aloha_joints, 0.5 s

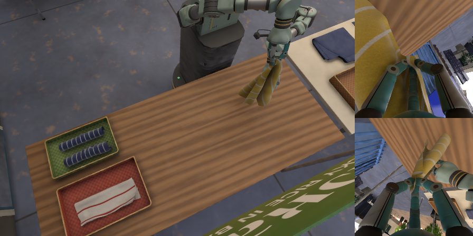R joints 139 4 -113 56 152 -109 -34, 589 -50 451, 45 -9 -89, -35 89 -27, 0, tips 0 -6 148, 6 7 148, -5 7 148. L joints 102 24 -93 101 -142 75 133, 638 9 216, 68 -28 -67, 38 92 0, 0, tips 0 9 148, 6 -5 149, -4 -5 147. Torso joints 257. Base. Camera 933 -688 1203, -34 16 -93, 42 91 1
[1.786, 0.423, -1.629, 1.767, -2.479, 1.316, 2.323, 0.00, 0.000, 0.009, 0.148, 0.006, -0.005, 0.149, -0.004, -0.005, 0.147, 2.433, 0.064, -1.976, 0.979, 2.652, -1.907, -0.595, 0.00, 0.000, -0.006, 0.148, 0.006, 0.007, 0.148, -0.005, 0.007, 0.148, 0.257, 0.000, 0.000, 0.000]

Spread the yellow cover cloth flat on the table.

[1.786, 0.423, -1.629, 1.767, -2.479, 1.316, 2.324, 0.15, 0.000, -0.013, 0.136, -0.020, 0.012, 0.129, 0.018, 0.010, 0.129, 2.433, 0.065, -1.976, 0.979, 2.652, -1.907, -0.594, 0.15, 0.000, 0.014, 0.135, -0.017, -0.010, 0.130, 0.018, -0.010, 0.129, 0.257, 0.000, 0.000, 0.000]
